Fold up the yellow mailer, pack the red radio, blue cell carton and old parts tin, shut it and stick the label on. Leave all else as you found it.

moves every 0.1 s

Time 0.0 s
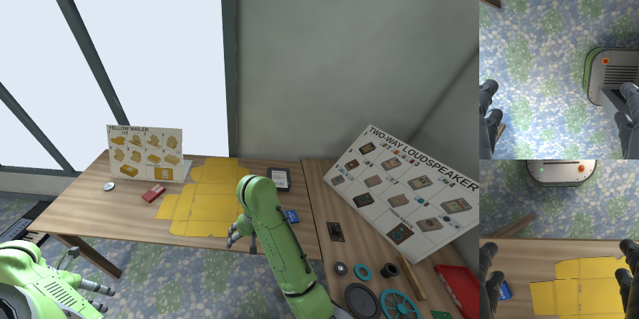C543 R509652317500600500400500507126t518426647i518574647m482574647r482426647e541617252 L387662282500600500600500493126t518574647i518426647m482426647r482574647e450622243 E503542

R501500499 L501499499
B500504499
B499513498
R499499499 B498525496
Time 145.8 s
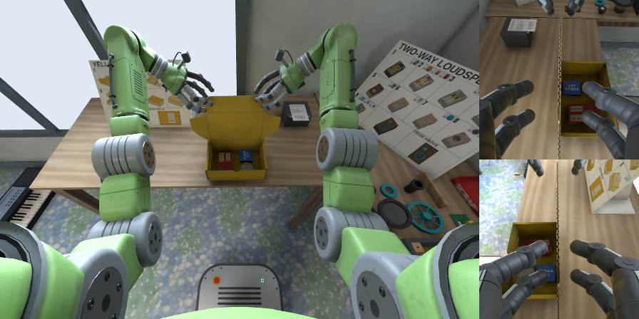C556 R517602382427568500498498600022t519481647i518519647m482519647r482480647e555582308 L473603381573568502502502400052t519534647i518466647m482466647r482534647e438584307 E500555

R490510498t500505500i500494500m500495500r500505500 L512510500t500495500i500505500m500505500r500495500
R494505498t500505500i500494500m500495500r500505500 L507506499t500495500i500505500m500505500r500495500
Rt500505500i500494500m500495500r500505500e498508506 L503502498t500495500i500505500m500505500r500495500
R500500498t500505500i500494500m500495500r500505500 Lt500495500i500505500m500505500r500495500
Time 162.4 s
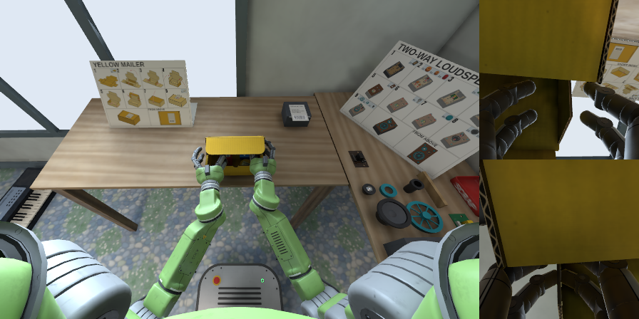C555 R521645366506509599401491506000t518494645i518506646m482506646r482494645e551648235 L470644356490509599401509489051t519533646i518466646m482467647r482533646e440646228 E500555

L494497475498501504500
L480497481493502510500
L468494488489503515500
L464489496486504518500
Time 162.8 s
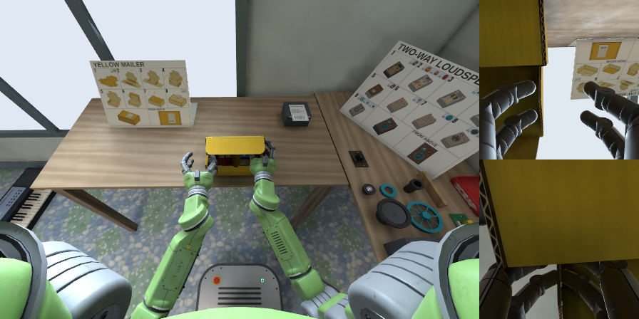C555 R521645366506509599401492506000t518494645i518506646m482506646r482495645e551648235 L461643349491520598401490493051t519533646i518466646m482467647r482533646e437642218 E500555

L466484501485505520500
L476471507483508522500
L488457513480511524500
L506452514478514524500
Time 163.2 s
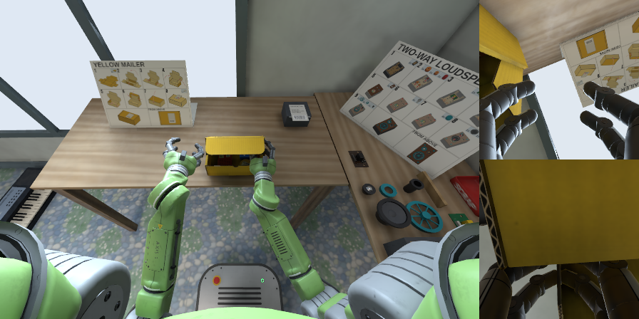C555 R521645366506509599401492506000t518494645i518506646m482506646r482495645e551648235 L452631353493539592408462509051t519533646i518467646m482467647r482533646e446641227 E500555

L522452511477515523500
L534458508477517522500
L544466504477518521500
L552478500478520520500
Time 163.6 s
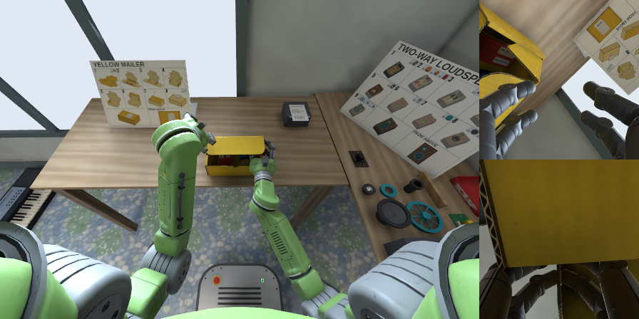C556 R521645366506509599401492506000t518494645i518506646m482506646r482495645e551648235 L468613355496568573436442551051t519533646i518467646m482467647r482533646e454632260 E500555

L556491498479522518500
L559500497479523516500
Re500499500 L560504496480524515500e524459518
Re500500500 L556506496483525512500e520459511
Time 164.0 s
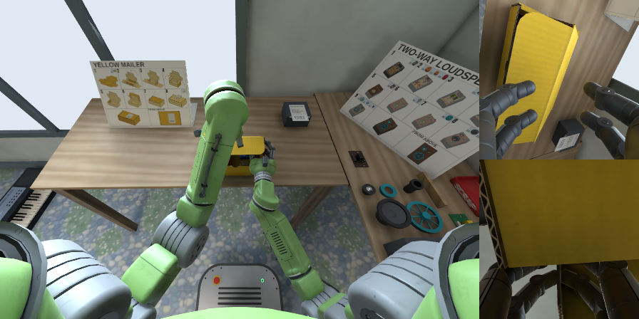C556 R521645366506509599401492506000t518494645i518506646m482506646r482495645e551648234 L494614353498586550475451583051t519533646i518467646m482467647r482533646e465615273 E500555

Re500500500 L550508496485523510500e519467511
L538512499489517507500e516481512
Re500499500 L522516503494510503500e508493506
L510517504498505500500
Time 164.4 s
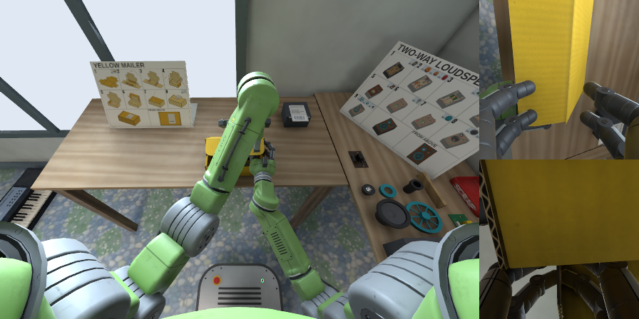C556 R521645366505509599401492506000t518494645i518506646m482507646r482495645e551648234 L508620353499593538499462593051t519533646i518467646m482467647r482533646e472605277 E500555

L502514504
Ri500458467m500457464 L499508503
L499503501
hold
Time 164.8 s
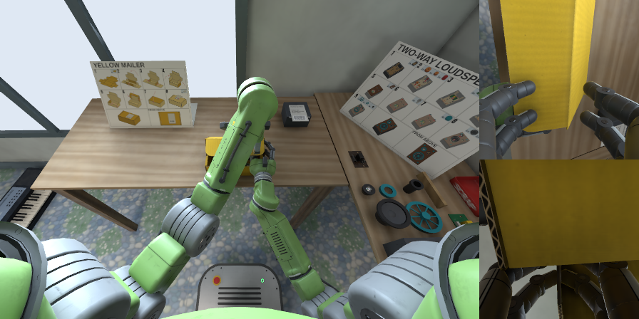C556 R521645366505509599401492506000t518494645i518506646m482506646r482495645e551648234 L508623354500593538500462593051t519533646i518467646m482467647r482533646e472607278 E500555

hold
Rt500528481i500461472m500460469r500538472
Rt500514493i500480490m500479489r500519490
Rt500499500i500499500m500499500r500501500
Rt500499500i500501500m500501500r500499500
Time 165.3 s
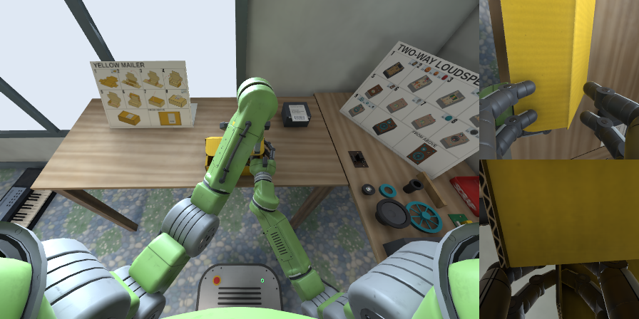C555 R521645366505509599401492506000t518492646i518506646m482508647r482493646e551648234 L508623354500592538500462592051t519533646i518467646m482467647r482533646e472607278 E500555

Rt500499500i500502500m500501500r500499500
Rt500499499i500502499m500501499r500499499
Rt500498499i500504499m500503499r500497499
Rt500492499i500509500m500509499r500490500
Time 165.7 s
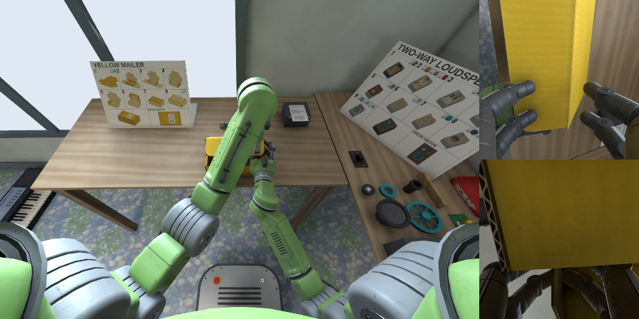C556 R521646366505509599401491506004t518489646i518509646m482510646r482491646e551648234 L508623354500593538500462593051t519533646i518467646m482467647r482533646e472607277 E500555

Rt500491500i500509501m500509500r500489501
Rt500491500r500492501
Rt500497501m500503501r500497501
Rt500501500
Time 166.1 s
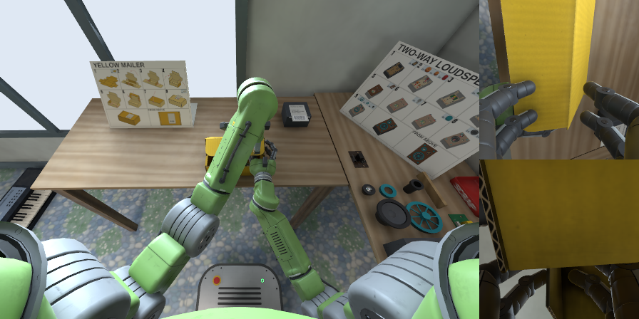C556 R521646366505509599401491506022t518479646i518517646m482518646r482482647e551648234 L508623354500592538499462592051t519533646i518467646m482467647r482533646e472607277 E500555

Rt500503500i500501500
R499499497t500502500
R499499493
R499498486
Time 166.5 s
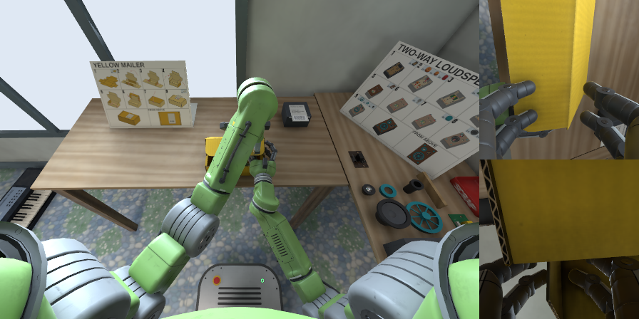C556 R521645364505509599401491506020t518482646i518518646m482518647r482482647e551648233 L508623354500592538499462592051t519533646i518467646m482467647r482533646e472607277 E500555

R499497479
R500497475 Lm500499500
R501497473
R509497476
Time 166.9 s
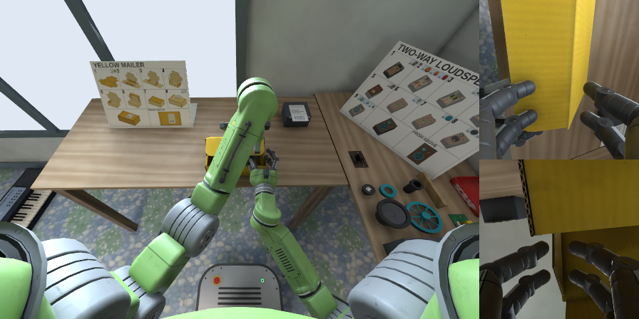C556 R521644353505509599401491506020t518482646i518518646m482518647r482482647e557647226 L508623354500592538499462592051t519533646i518467646m482467646r482533646e472607277 E500555

R521497482
R534497492500500500500
R542498501499500500500
R536499514497498501500
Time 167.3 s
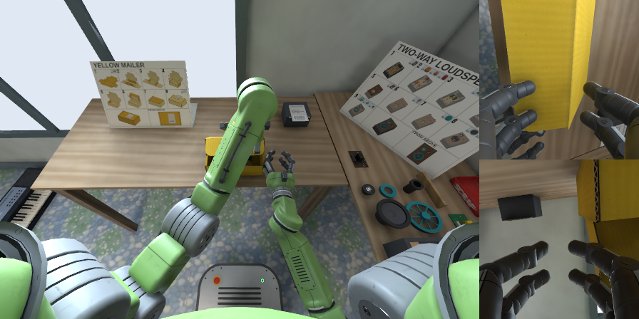C555 R536644351505511599401491506020t518482646i518518646m482518647r482482647e556644216 L508623354500592538500462592051t519533646i518467646m482467646r482533646e471607278 E500555

R523500528496497503500
R514500536494496505500
R507501538490493508500
R502501537488491509500e491509548
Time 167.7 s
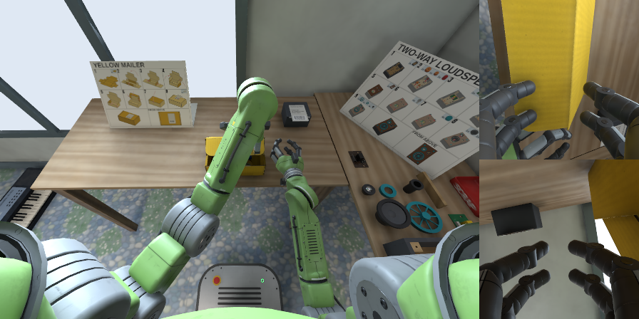C556 R542645367495522597402481499020t518482646i518518646m482518647r482482647e548646228 L508623354500592538499462592051t519533646i518467646m482467646r482533646e472607277 E500555

R499502539485489510500e497506558
R495506546478485514500e503498577
R491508553471482516500e511486595 Lm500500501
R488511554467482516500e517472604
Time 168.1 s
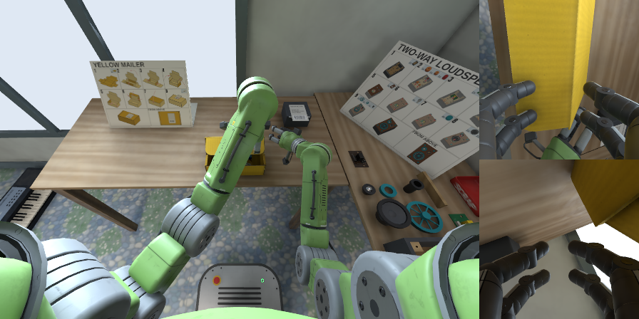C556 R539649389466549580410458488020t518482646i518518646m482518647r482482647e549645260 L508623354500592538499462592051t519533646i518467646m482467647r482533646e472607277 E500555

R484512548465482514500e517459600
R474515533465483512500e512452587
R465517517467484510500
R459519502471486507500
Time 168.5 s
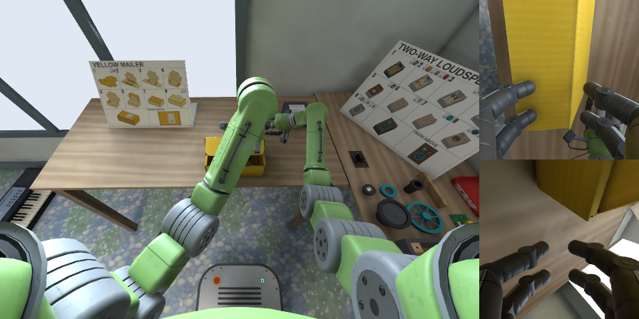C556 R527657400440570538422437492020t518482646i518518646m482518647r482482647e555626297 L508623354500592538500462592051t519533646i518467646m482467647r482533646e471607276 E500555

R459518492476489505500
R470513488483493503500 Lm500500499
R483507488491497501500
R493503489496499500500
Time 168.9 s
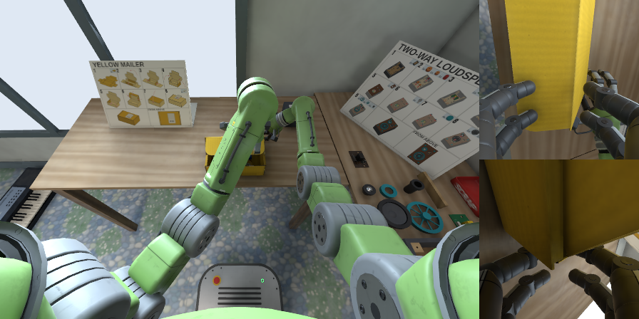C556 R516662395434573517426433500020t518482646i518518646m482518647r482482647e552616307 L508623354500592538499462592051t519533646i518467646m482467646r482533646e472607276 E500555

R498500491
hold
hold
hold
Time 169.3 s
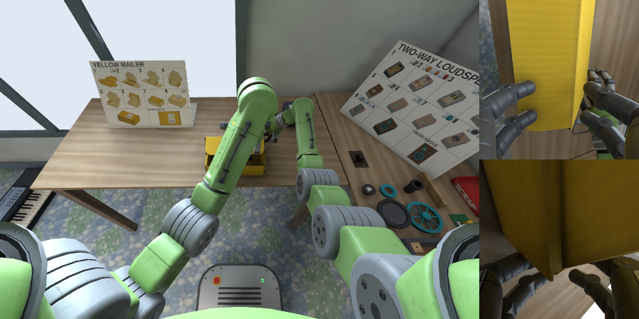C556 R516662394434573517426433500020t518482646i518518646m482518647r482482647e552618306 L508623354500592538500462592050t519533646i518467646m482467646r482533646e471607277 E500555

hold
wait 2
R499498499 Li500501501
hold
R499499499
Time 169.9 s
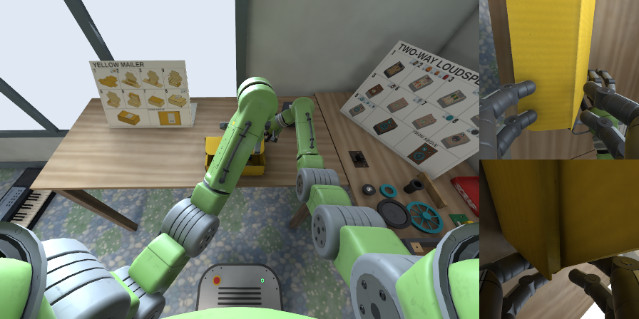C556 R516662394434573517426433500020t518482646i518518646m482518647r482482647e551618306 L508623354500592538499462592050t519533646i518467647m482467646r482533646e472607277 E500555

hold
hold
L499504499
L499509499500500500500
R499499499 L500514499
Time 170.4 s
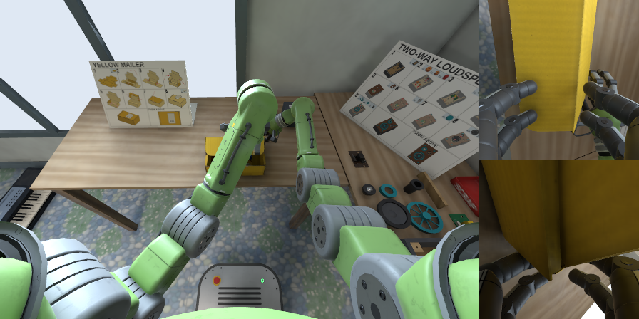C556 R516662394434573517426433500020t518482646i518518646m482518647r482482647e551618306 L508624354500593538499462593049t519533646i518468647m482467646r482533646e471608276 E500555

L500517499i500498500
L499519501
L499518504i500498500
L499518506r500500501
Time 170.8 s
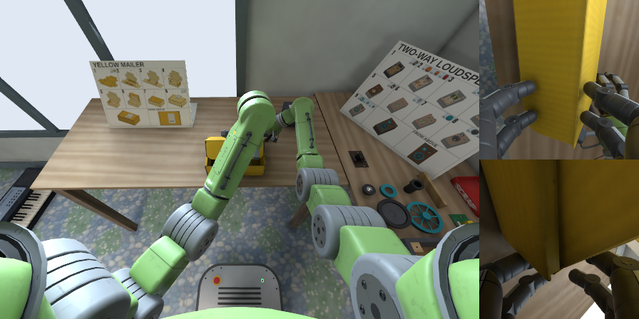C556 R516662394434573517426433500020t518482646i518518646m482518647r482482647e551618306 L508632355500593538499462593051t519533646i518466647m482467646r482533646e471613276 E500555

L499517506501500500500
L499518504504500500500
L499518501507500500500
L499518497510500500500m500501501
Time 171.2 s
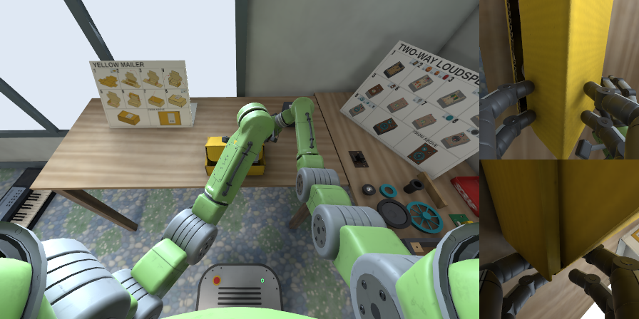C556 R516662394434573517426433500020t518482646i518518646m482518647r482482647e551618306 L508639357500591541500459591052t519533646i518466647m482466646r482534647e469618274 E500555

L500518494512500500500
L500515493512500500500i500502500
L499511494509500500500t499499500m500502500
L499506496505500500500m500503500
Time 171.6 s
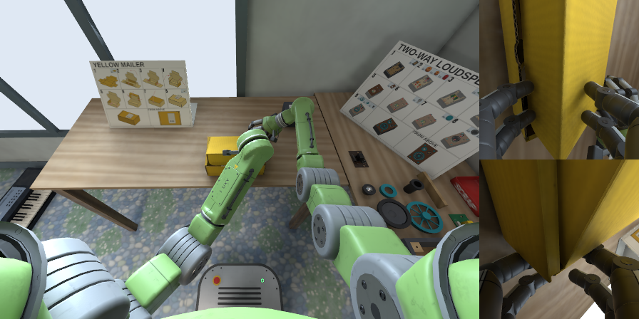C556 R516662394434573517426433500020t518482646i518518646m482518647r482482647e552618307 L508646355500583556500444583053t519534647i518465647m482466647r482534647e465627265 E500555

Li500503499r500498499
Lt500498500r500497499
Li500503500m500503500
Rt501500501 Li500503500m500504499
L500499499495500500500t500494499i500508499m500509498r500492498
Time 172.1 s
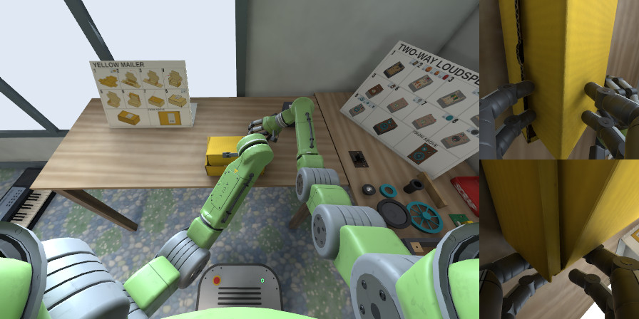C556 R516662394434573517426433500020t518482647i518518646m482518647r482482647e551618307 L508646354500582557500443582052t518534647i518466647m482466647r482534647e465627264 E500555

L500498498489500500500t500493498i500509498m500510498r500490498
L500498497483500500500
L499499495479500499500t500494499i500505499m500505499r500492499
L499503494480500499500
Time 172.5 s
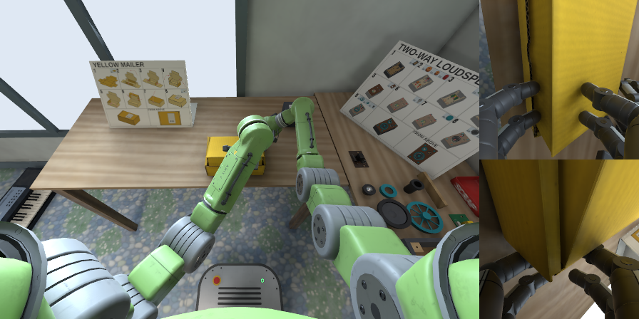C556 R516662394434573517426433500020t519482647i518518646m482518647r482482647e551618306 L508646353500592540500460592042t518530645i518472645m482472646r482531646e468620272 E500555

Rt499500499 L499509494484500500500t500497500i500502500m500503500
L499512495489500500500t500501501i500499501m500498501r500498500
L499512495494500500500t500503501i500497501m500497501r500500501
L500510496497500500500t500506501i500493501m500492501r500505501
